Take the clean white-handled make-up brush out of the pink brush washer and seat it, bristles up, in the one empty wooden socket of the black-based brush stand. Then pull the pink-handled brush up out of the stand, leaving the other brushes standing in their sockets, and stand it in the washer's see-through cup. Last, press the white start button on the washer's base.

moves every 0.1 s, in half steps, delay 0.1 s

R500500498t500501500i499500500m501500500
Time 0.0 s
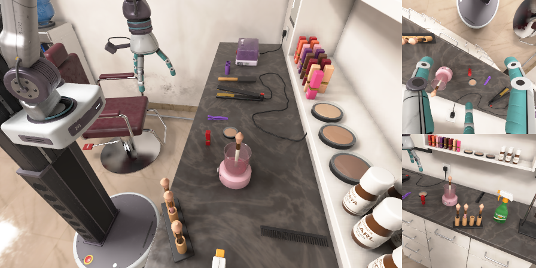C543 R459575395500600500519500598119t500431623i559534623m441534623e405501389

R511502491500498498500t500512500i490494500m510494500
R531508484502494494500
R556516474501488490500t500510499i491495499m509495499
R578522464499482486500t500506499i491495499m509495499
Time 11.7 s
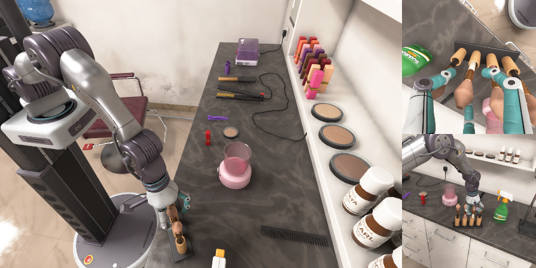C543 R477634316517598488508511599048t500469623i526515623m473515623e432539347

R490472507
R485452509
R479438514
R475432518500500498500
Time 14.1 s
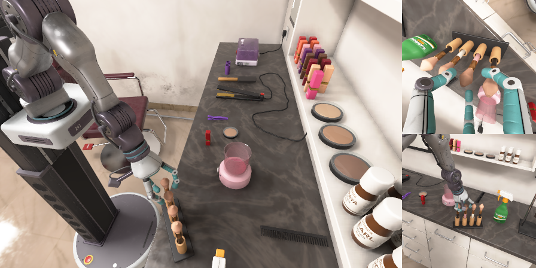C543 R471626328535591477511520597047t500470623i526515623m473515623e427524356

R506536496
R502520498
hold
hold
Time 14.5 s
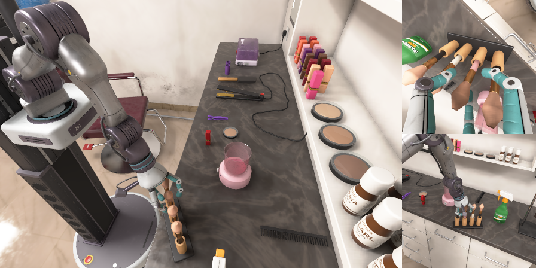C543 R472634327535591478511520597047t500470623i526515623m473515623e430530353

hold
hold
R498498498
Rt500512500i490494500m510494500
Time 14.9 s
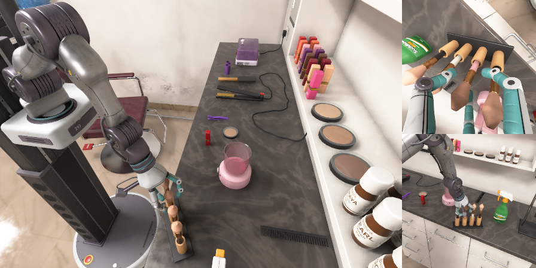C543 R472634327536591477511520597047t500470623i526515623m473515623e431530353

hold
Rt500513500i490494500m510494500
Rt500506500i490494500m510494500
Rt500506500i496498500m505497500
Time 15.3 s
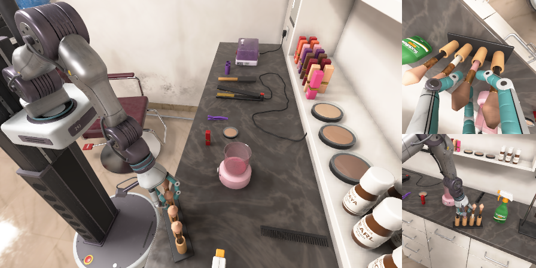C543 R472634327536591477511520597023t500483623i516509623m483510623e430530353

Rt500504500i495497500m505497500
Rt500504498i496497498m504497498
Rt500509495i488493493m512493493
Rt500514493i483490489m517490489
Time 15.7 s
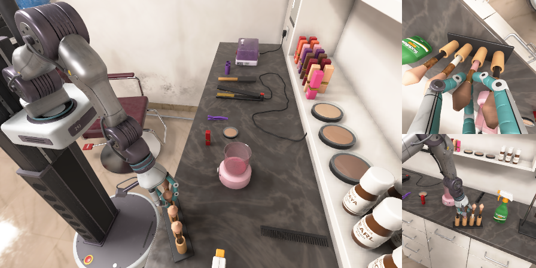C543 R472634327536591477511520597013t500487623i511507623m488507623e430530353

Rt500512494i486492491m515491491
Rt500512494i485491491m516491490
hold
Rt500511494i486492491
R498496500i486492492m514491491
R498476500
R498452500
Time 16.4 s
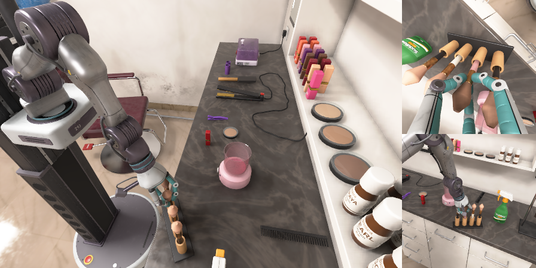C543 R472633327535591477511520597010t500489622i510506622m489506622e430530353

R498434500
R498428500
R498422500
R498416500t500510495i487493493m514492492
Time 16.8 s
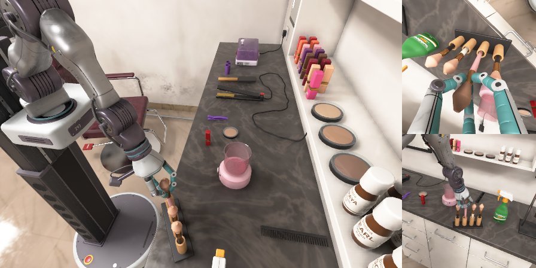C543 R472621327536591477511520597010t500489622i510506622m489506622e425522356

R500402500
R504390504500498500500m513492492
R522392520500492500500
R543408537500486500500
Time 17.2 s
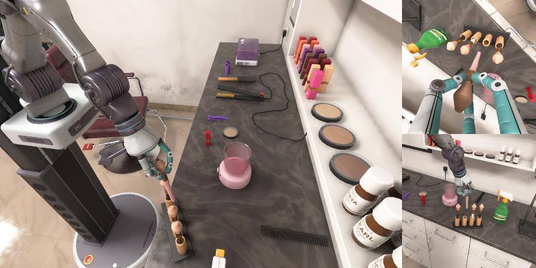C543 R473600328536591478510520597010t500489622i510506622m489506622e416512362

R566442555500478500500
R585472568500474500500t500509496i489493493m512492493
R594492575500474502500m512492493
R596496577500476500500m512492493
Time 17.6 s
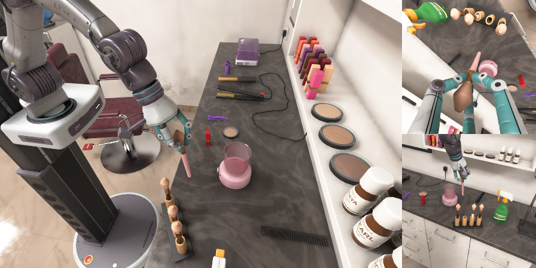C543 R487590339538591483495520598010t500489622i510506622m489506622e417510368

R594498579500476500500m511493494
R592500579500476500500t500508496i490494494m511493494
R592500579500478500500m510493494
R592502577500480498500t500507496i491495494m510493494
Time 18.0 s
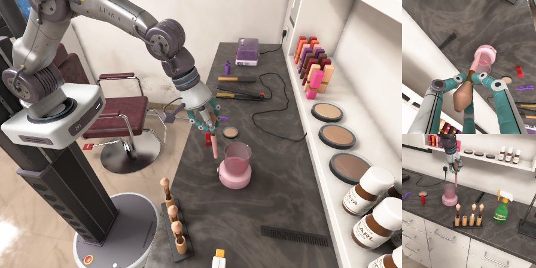C543 R506590354539591490479520596010t500488623i510506622m489506623e428518372

R588512574500482500500i491495495m510493495
R579524566500484502500m509493495
R554538546500490502500t500509496i489494494m511492493
R526542522500494502500i488493493m512492492
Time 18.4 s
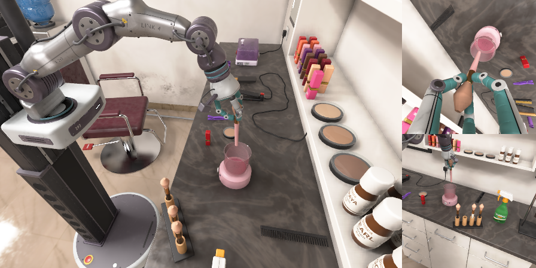C543 R523593368539592495467519592011t500488622i510506622m489506623e442534377

R504528506m512491492
R498510500500500500500m512492493
Rm511492493
Ri489493493m511492493
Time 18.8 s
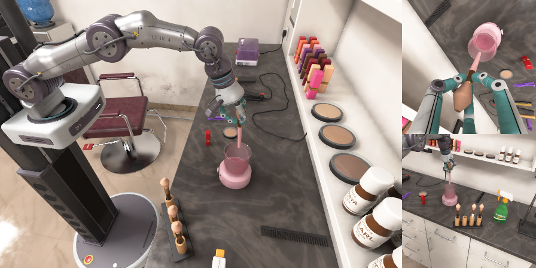C543 R524599370538593496466518592010t500488622i510506622m489506622e446541378

Rm511492494
Ri489494494m511492494
Rm511492494
R498496494t500508496m511492493
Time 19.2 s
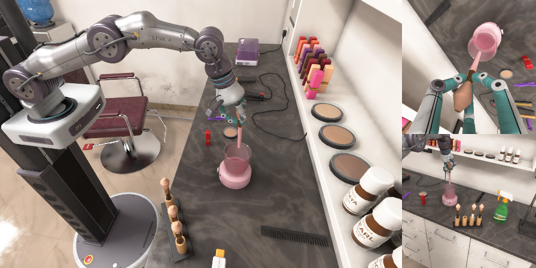C543 R525599370538593496466518592010t500489622i510506622m489506623e446542378

Ri490494494m510492493
Rm510493494
R496498498m509493494
Rm510492494
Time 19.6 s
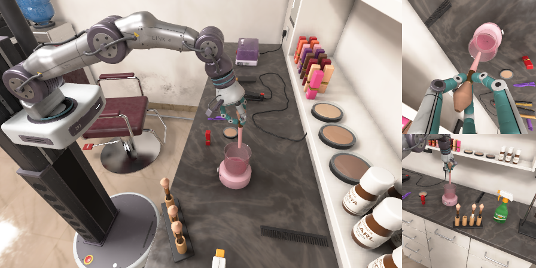C543 R525598369538593495466519592010t500489622i510506622m489506622e446542378

Rm510492494
R498510498m510492494
R500532498500500502500m510492494
R500552496500498504500m510492494
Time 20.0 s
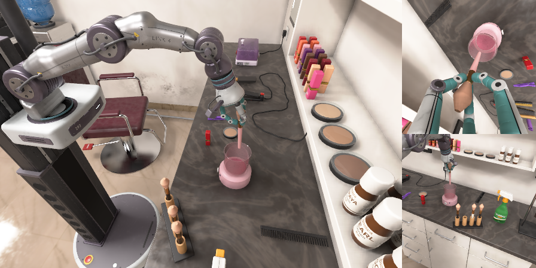C543 R525600369538593495466518592010t500489622i510506622m489506622e446542378

R500566496500498504500m510492494
R500570496500498504500m510492494
R500568498m510492494
R498556498500498502500m510492494
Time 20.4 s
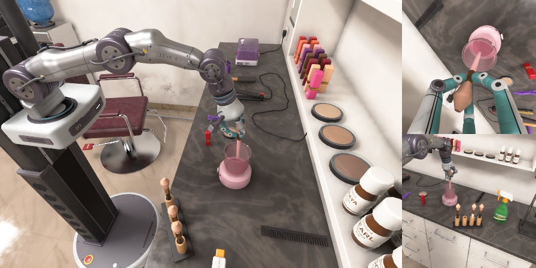C543 R525613369535594496464517592010t500489622i510506622m489506622e448549378

R498542498500500504500m510492494
R498526498500500504500m510492494
Rm510492494
Rm510492494
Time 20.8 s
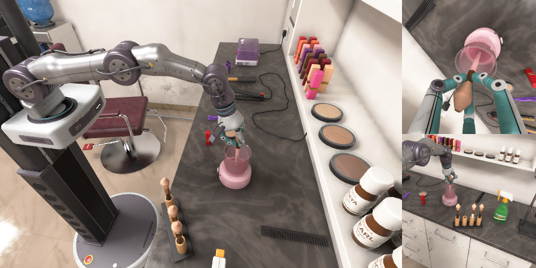C543 R525621369532595496463516592010t500489622i510506622m489506622e450556378

R496498498m510492494
Rm510492494
Rm510492494
R498502498500500502500m510492494
R496506496m510492494
R496506496m510492494
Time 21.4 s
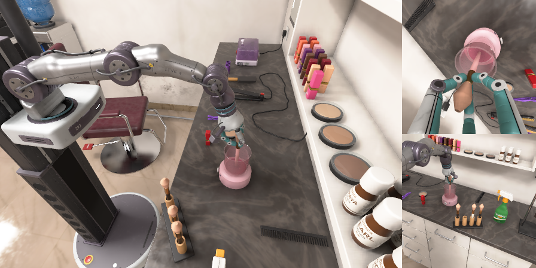C543 R525621369532595496463516592010t500489622i510506622m489506622e450557378

Rm510491494
Rm510491494
Rm510491494
Rm510491494
Rt500504498i495497497m505495497
Rt500499500i499500500m501500500
Rt500498500i502501500m498501500
Rt500496500i504502500m496502500
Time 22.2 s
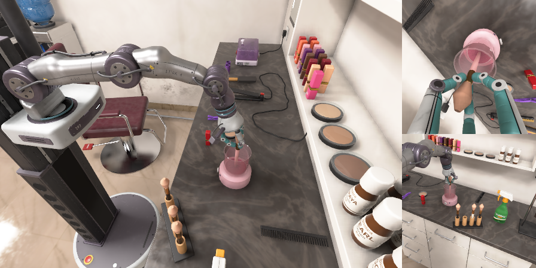C543 R525622369531595496463516592013t500487623i511506623m488507623e450558378

hold
Ri502501500m498501500
Rt500498500i501501500
Ri501501500
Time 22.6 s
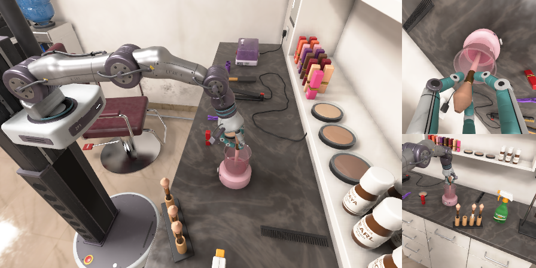C543 R525622369531595496463516592019t500484623i514508623m485508623e450558378

Rm499500500
hold
hold
hold
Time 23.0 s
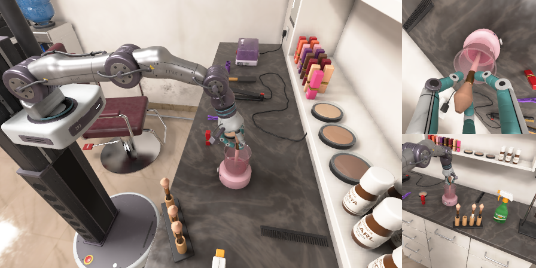C543 R525622369531595496463516592021t500483623i515509623m485509623e450558378

hold
hold
hold
hold
